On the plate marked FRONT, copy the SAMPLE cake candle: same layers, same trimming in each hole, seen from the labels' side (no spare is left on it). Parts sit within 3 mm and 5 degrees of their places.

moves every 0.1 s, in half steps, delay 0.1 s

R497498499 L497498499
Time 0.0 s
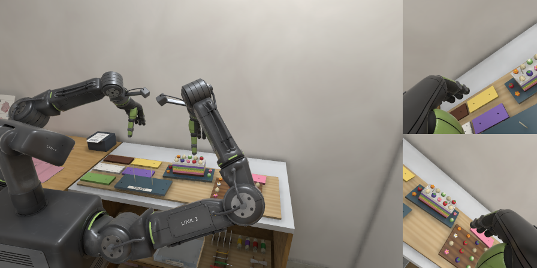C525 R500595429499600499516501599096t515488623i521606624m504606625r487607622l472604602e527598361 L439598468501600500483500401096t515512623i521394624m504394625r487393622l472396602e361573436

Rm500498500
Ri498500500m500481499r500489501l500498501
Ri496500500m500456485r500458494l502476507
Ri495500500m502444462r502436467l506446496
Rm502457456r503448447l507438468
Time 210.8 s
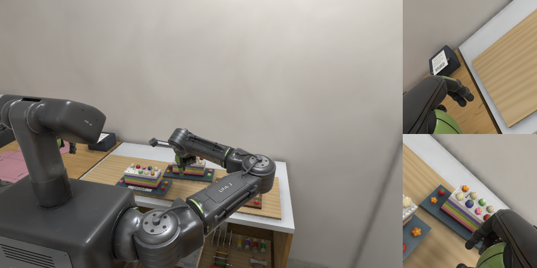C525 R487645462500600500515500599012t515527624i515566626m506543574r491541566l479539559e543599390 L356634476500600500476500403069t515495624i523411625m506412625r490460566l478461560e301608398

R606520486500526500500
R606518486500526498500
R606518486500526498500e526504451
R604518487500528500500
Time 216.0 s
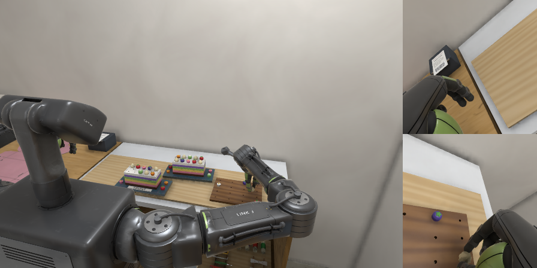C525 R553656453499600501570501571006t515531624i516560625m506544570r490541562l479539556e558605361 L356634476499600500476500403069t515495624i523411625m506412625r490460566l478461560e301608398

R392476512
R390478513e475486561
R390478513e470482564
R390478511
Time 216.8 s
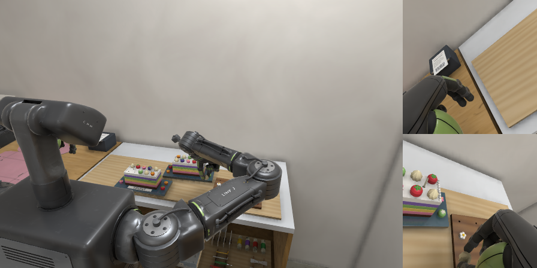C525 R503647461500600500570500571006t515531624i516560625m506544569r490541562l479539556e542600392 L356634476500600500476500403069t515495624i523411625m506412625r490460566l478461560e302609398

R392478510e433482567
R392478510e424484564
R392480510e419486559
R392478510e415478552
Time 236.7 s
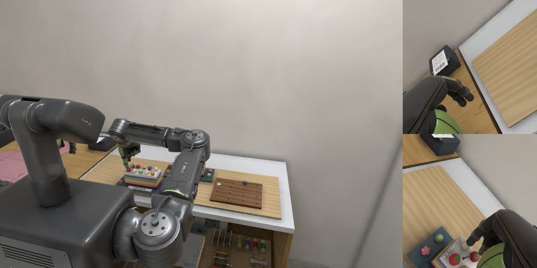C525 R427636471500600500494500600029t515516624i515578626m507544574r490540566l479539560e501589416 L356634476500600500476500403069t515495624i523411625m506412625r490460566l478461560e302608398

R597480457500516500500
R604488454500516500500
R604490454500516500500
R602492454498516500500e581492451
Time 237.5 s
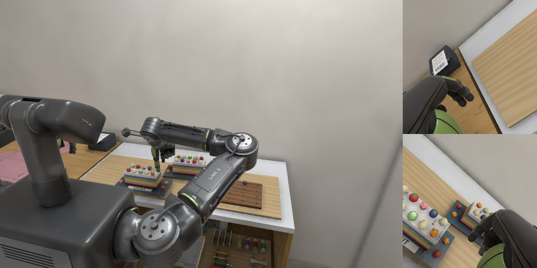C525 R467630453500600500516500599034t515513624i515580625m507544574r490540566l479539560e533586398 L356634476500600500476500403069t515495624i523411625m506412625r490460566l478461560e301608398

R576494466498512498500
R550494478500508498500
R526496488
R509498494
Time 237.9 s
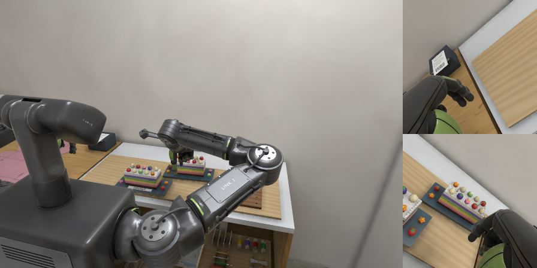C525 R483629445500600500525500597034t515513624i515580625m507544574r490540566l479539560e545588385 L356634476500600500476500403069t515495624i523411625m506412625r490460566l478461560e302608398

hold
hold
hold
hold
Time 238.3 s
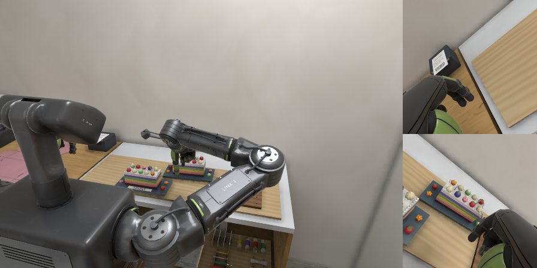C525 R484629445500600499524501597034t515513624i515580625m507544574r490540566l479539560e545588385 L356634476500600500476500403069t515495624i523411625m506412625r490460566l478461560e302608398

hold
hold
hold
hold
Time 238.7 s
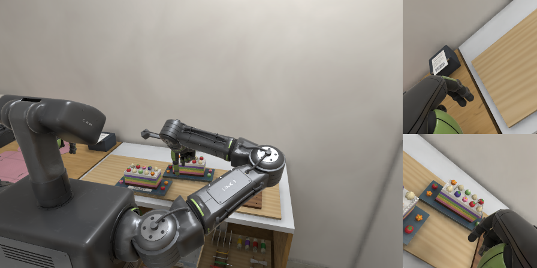C525 R484629445500600499524501597034t515513624i515580625m507544574r490540566l479539560e545588385 L356634476500600500476500403069t515495624i523411625m506412625r490460566l478461560e301608398

hold
hold
hold
hold
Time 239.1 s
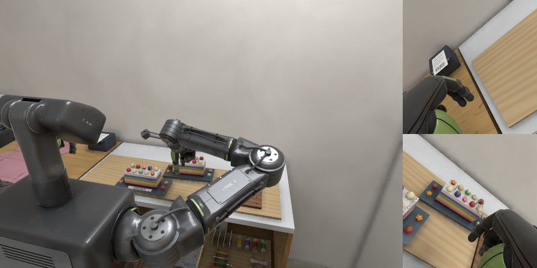C525 R484629445500600499524501597034t515513624i515580625m507544574r490540566l479539560e545588385 L356634476500600500476500403069t515495624i523411625m506412625r490460566l478461560e301608398

done
